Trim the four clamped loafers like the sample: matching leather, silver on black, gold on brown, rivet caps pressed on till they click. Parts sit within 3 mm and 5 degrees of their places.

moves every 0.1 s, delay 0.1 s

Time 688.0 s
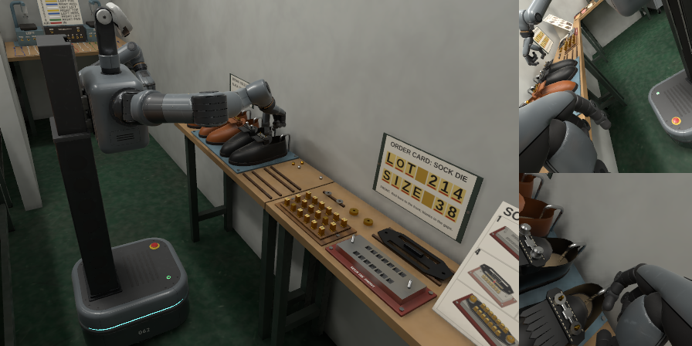C528 R519649609509600496556498583012t517527608i526566608m506544575r487540567e466588507 L365650710501600500437501577045t517496624i527412625m506456575r487460566e290629676

R542531486500501497500e507510508
R538531489500501497500
R528532492
R517531495500501498500
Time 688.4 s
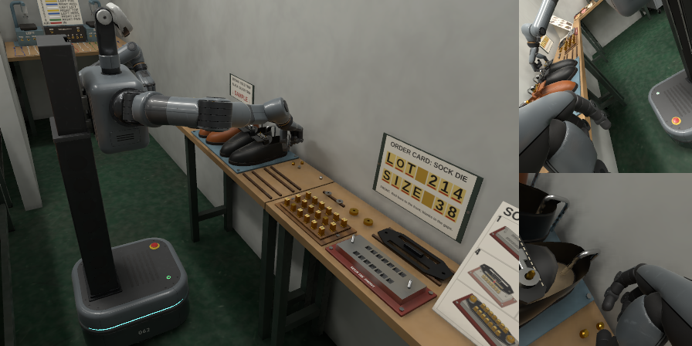C528 R535663604512599496557497582012t517527608i526566608m506544575r487540567e470594511 L365650710501600500437501577045t517496624i527412625m506456575r487460566e290630676

R507525498
R502518499500500499500
R500510500
hold
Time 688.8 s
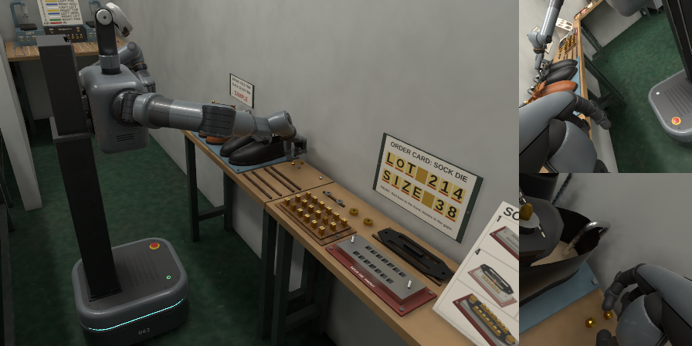C528 R537671603513599495557496582012t517527608i526566608m506544575r487540567e471598512 L365650710501600500437501577045t517496624i527412625m506456575r487460566e290630676

hold
hold
R501504502
R503508504
R503511505
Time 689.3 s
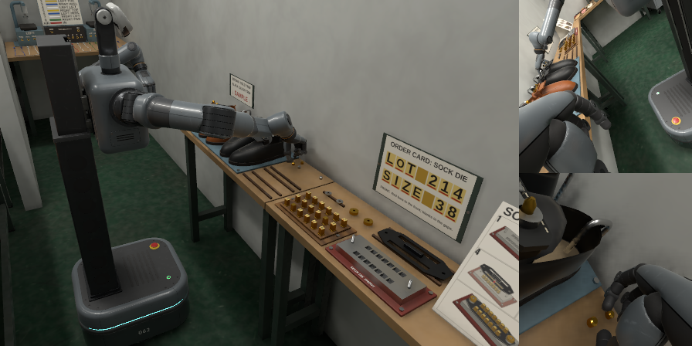C528 R538673604513599495557496582012t517527608i526566608m506544575r487540567e471599514 L365650710501600500437501577045t517496624i527412625m506456575r487460566e290630676

R502510503
R500509501
R500507500
hold
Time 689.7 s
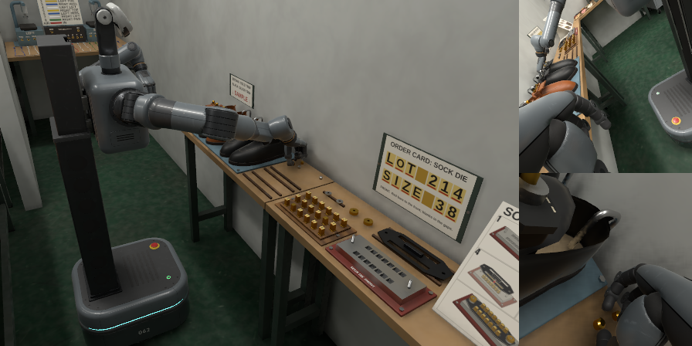C528 R538676605513599496557496582012t517527608i526566608m506544575r487540567e472601515 L365650710501600500437501577045t517496624i527412625m506456575r487460566e290630676

hold
R500500500
hold
Rt500503500i500498500
Rt500505500i500496500
Ri500496500
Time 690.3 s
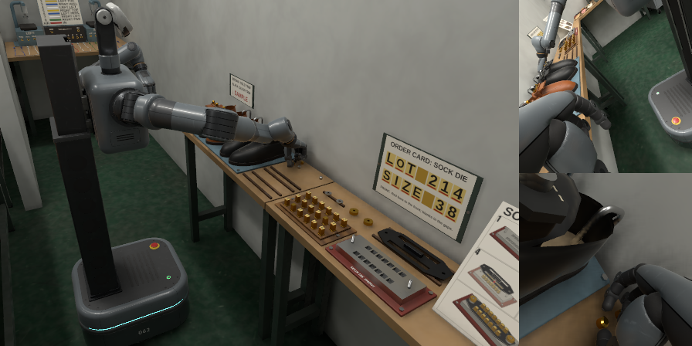C528 R538678605513599496557496582008t517529608i526564609m506544575r487540567e472601515 L365650710501600500437501577045t517496624i527412625m506456575r487460566e290630676

Ri500496500
Ri500496500
Rt500501500i500496500
Rt500502500i500496500
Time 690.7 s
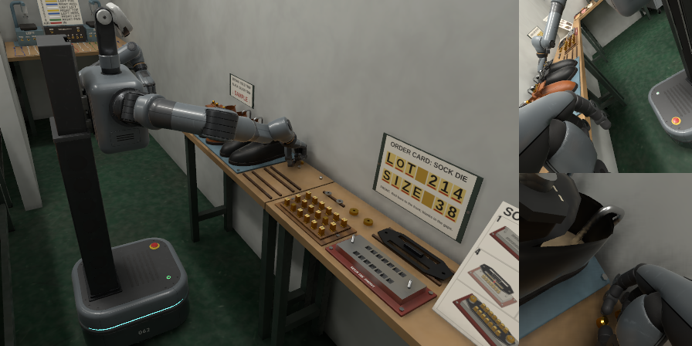C528 R538678605513599496557496582003t517532608i525559609m506544575r487540567e472601515 L365650710501600500437501577045t517496624i527412625m506456575r487460566e290630676

Rt500503500i500496500
Rt500501500i500501500
Rt500501499i500499499
Rt501503498i500497498m500500497r500500497
Rt501502498
